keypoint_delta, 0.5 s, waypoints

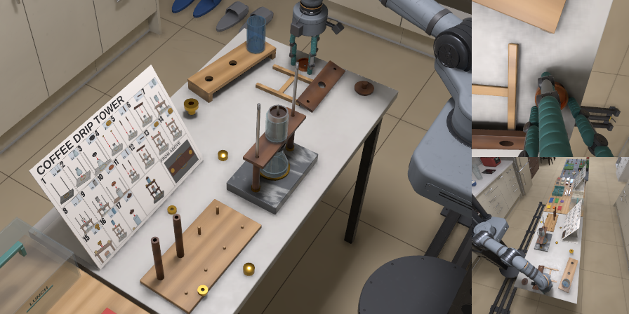R 215 1355 1603, 0 100 0, -31 0 95, 57. Base. Camera 1369, 0 74 67, 100 0 0

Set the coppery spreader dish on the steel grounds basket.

R500492500497500508502500492 B500500500
